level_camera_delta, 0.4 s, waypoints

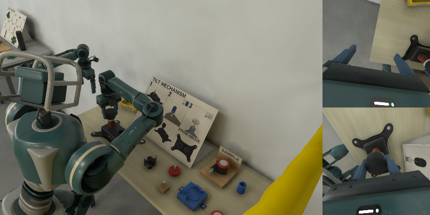R -220 799 1038, 0 100 0, 79 0 61, 51. L -374 762 1233, 0 100 0, 70 0 -71, 110. Base. Camera 926, 3 58 81, 100 -5 0

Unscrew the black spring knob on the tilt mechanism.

R499500499500501500513 L500500500499499499500
